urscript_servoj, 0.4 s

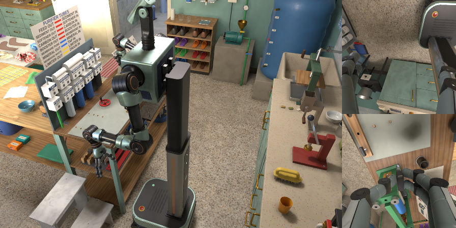R joints 26 38 82 28 -107 2, 520 -516 272, 3 -15 -99, 98 -17 6, 7, tips 0 -10 145, 12 13 146, -12 14 146. L joints -20 8 109 -1 -111 90, 224 311 77, -36 17 -92, -5 -99 -16, 126, tips 0 75 145, 12 -74 147, -12 -74 147. Torso joints 934. Base. Camera -485 1157 1293, 27 -74 -62, -94 -34 -1
servoj([0.4546, 0.6691, 1.4360, 0.4840, -1.8662, 0.0416]) # right
rq_move(242) # right
set_thumb([0.000, -0.010, 0.145]) # right
set_index([0.012, 0.013, 0.146]) # right
set_middle([-0.012, 0.014, 0.146]) # right
servoj([-0.3424, 0.1451, 1.9067, -0.0241, -1.9390, 1.5665]) # left
rq_move(0) # left
set_thumb([0.000, 0.075, 0.145]) # left
set_index([0.012, -0.074, 0.147]) # left
set_middle([-0.012, -0.074, 0.147]) # left
set_torso([0.934])
set_base([0.000, 0.000, 0.0000])

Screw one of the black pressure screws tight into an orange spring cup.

servoj([0.5197, 0.6642, 1.3851, 0.4572, -1.8901, 0.0184]) # right
rq_move(255) # right
set_thumb([0.000, 0.005, 0.137]) # right
set_index([0.012, 0.001, 0.141]) # right
set_middle([-0.012, 0.004, 0.142]) # right
servoj([-0.3435, 0.1454, 1.9078, -0.0237, -1.9389, 1.5669]) # left
